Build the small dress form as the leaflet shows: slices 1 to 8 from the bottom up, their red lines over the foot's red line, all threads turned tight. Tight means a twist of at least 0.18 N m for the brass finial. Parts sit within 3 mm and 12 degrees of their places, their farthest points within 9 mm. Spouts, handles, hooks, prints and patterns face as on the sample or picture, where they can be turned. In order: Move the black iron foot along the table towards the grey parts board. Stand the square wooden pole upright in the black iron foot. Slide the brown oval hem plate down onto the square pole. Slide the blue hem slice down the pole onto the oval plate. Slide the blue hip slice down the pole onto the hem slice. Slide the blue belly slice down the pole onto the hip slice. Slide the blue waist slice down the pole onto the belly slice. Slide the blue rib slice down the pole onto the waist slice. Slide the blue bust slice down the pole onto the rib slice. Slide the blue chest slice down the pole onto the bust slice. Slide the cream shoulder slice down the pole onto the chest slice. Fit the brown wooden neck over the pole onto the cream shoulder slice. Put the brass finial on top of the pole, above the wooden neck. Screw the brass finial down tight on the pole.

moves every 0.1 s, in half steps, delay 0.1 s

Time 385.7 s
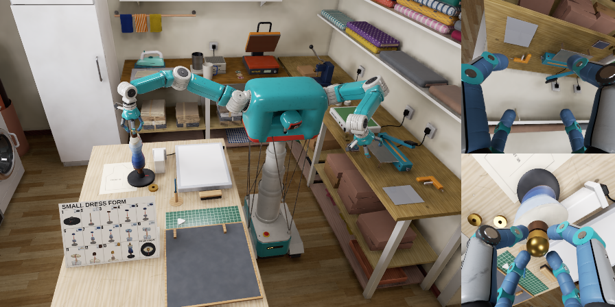C537 R387736607500600500592500538030t500478623i522500623m500521623r479500624e442685653 L666722567556576533418546534085t500548623i549500623m500451623r451500623e674670612

R499498503500484500500t500505500i495500500m500494500r506500500
R498498501t500506500i495500500m500494500r502500500
Rt500504498i495500498m500495498r507500497
Rt500517490i476500485m500475484r526500483
R500500500500512500500t500526482i465500473m500464471r537500471
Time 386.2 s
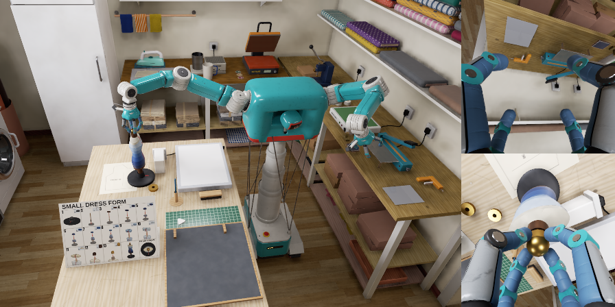C537 R387736607500600501588500547022t500482624i518500624m500517624r483500624e442686653 L666722567556576533418546534085t500548623i549500623m500451623r451500623e674670612

R501500502500546500500t500525484m500466473r535500473
R501498502500580500500t500523485i467500476
R499498503500594500500m500467475r534500475
R499500503500596500500
R499500503500596500500
